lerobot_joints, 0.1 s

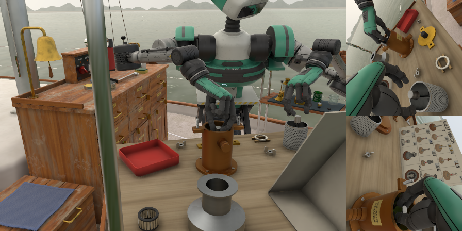R joints 97 48 -82 93 92 -55 -30, 601 -116 1001, 30 -6 -95, 36 93 5, 12, tips 15 34 125, 24 59 126, 6 63 126, -10 40 66, -21 39 60. L joints 51 52 -27 123 75 -80 -22, 478 150 1004, 28 6 -96, -38 93 -5, 45, tips 15 -17 124, 23 -77 126, 6 -76 125, -10 -41 66, -22 -40 59. Torso joints 226. Base. Camera 1340 -216 1309, -94 -3 -35, -3 100 -1
{"right_j1.pos": 97.4, "right_j2.pos": 47.7, "right_j3.pos": -81.7, "right_j4.pos": 93.2, "right_j5.pos": 92.3, "right_j6.pos": -54.7, "right_j7.pos": -29.9, "right_grip.pos": 12, "right_thumb_x.pos": 15.0, "right_thumb_y.pos": 33.8, "right_thumb_z.pos": 125.3, "right_index_x.pos": 24.0, "right_index_y.pos": 58.6, "right_index_z.pos": 126.1, "right_middle_x.pos": 6.4, "right_middle_y.pos": 62.8, "right_middle_z.pos": 125.9, "right_ring_x.pos": -10.0, "right_ring_y.pos": 40.1, "right_ring_z.pos": 66.0, "right_little_x.pos": -21.5, "right_little_y.pos": 38.9, "right_little_z.pos": 59.8, "left_j1.pos": 50.9, "left_j2.pos": 51.8, "left_j3.pos": -26.6, "left_j4.pos": 122.8, "left_j5.pos": 74.9, "left_j6.pos": -79.8, "left_j7.pos": -22.0, "left_grip.pos": 47, "left_thumb_x.pos": 15.0, "left_thumb_y.pos": -16.8, "left_thumb_z.pos": 124.4, "left_index_x.pos": 23.2, "left_index_y.pos": -76.9, "left_index_z.pos": 125.9, "left_middle_x.pos": 5.9, "left_middle_y.pos": -76.2, "left_middle_z.pos": 125.4, "left_ring_x.pos": -9.6, "left_ring_y.pos": -40.5, "left_ring_z.pos": 65.7, "left_little_x.pos": -21.6, "left_little_y.pos": -39.6, "left_little_z.pos": 58.9, "t1.pos": 226.0, "forward.pos": 0.0, "left.pos": 0.0, "turn_left.pos": 0.0}

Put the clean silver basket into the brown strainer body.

{"right_j1.pos": 97.3, "right_j2.pos": 47.7, "right_j3.pos": -81.7, "right_j4.pos": 93.1, "right_j5.pos": 92.3, "right_j6.pos": -54.7, "right_j7.pos": -29.9, "right_grip.pos": 0, "right_thumb_x.pos": 15.5, "right_thumb_y.pos": 39.6, "right_thumb_z.pos": 123.3, "right_index_x.pos": 23.5, "right_index_y.pos": 55.6, "right_index_z.pos": 124.6, "right_middle_x.pos": 6.3, "right_middle_y.pos": 58.7, "right_middle_z.pos": 124.4, "right_ring_x.pos": -10.1, "right_ring_y.pos": 39.8, "right_ring_z.pos": 66.0, "right_little_x.pos": -21.2, "right_little_y.pos": 38.9, "right_little_z.pos": 60.1, "left_j1.pos": 48.7, "left_j2.pos": 52.3, "left_j3.pos": -26.9, "left_j4.pos": 123.3, "left_j5.pos": 73.7, "left_j6.pos": -77.9, "left_j7.pos": -22.5, "left_grip.pos": 38, "left_thumb_x.pos": 15.0, "left_thumb_y.pos": -20.9, "left_thumb_z.pos": 124.4, "left_index_x.pos": 23.3, "left_index_y.pos": -70.3, "left_index_z.pos": 125.9, "left_middle_x.pos": 5.9, "left_middle_y.pos": -71.2, "left_middle_z.pos": 125.4, "left_ring_x.pos": -9.6, "left_ring_y.pos": -40.6, "left_ring_z.pos": 65.1, "left_little_x.pos": -21.4, "left_little_y.pos": -39.6, "left_little_z.pos": 58.7, "t1.pos": 226.0, "forward.pos": -0.1, "left.pos": -0.1, "turn_left.pos": 0.0}
